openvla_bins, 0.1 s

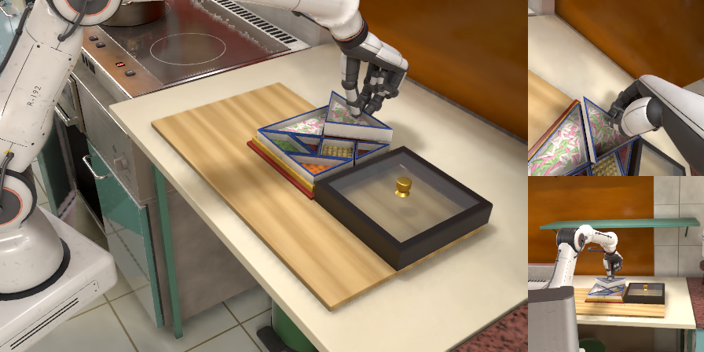R 201 -141 1233, -4 82 57, 81 -31 51, 0, tips 21 58 176, 32 77 177, 9 76 178, -14 60 79, -31 60 72. Base. Camera 709, 1 -81 -59

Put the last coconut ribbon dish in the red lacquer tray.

128 131 130 128 128 128 0 128 128 128 128 128 128 128 128 128 128 128 128 128 128 128 128 128 128
